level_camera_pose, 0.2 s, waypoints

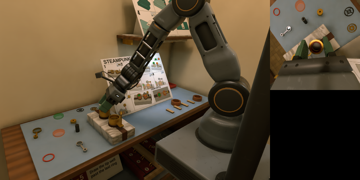R -128 338 669, -64 76 -12, -20 -1 98, 46. Base. Camera 1291, 1 36 93, 100 -3 0
R468584417436576488480499598046 B500500500

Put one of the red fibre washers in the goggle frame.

hold
